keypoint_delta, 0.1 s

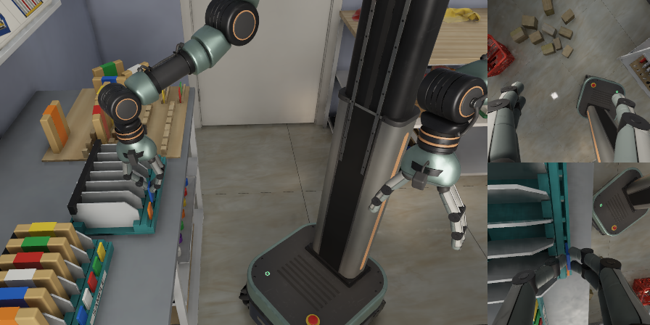R -236 645 679, 10 100 0, 99 -10 4, 0, tips 0 -10 145, 12 7 146, -12 8 147. L 306 520 450, -3 98 -22, -77 12 63, 126, tips 0 75 145, 12 -74 147, -12 -74 147. Base. Camera 741, 0 65 76, 100 0 0

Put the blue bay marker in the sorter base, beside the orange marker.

R499508500504499500495500498t500510496i500492497m500493497 B500500500
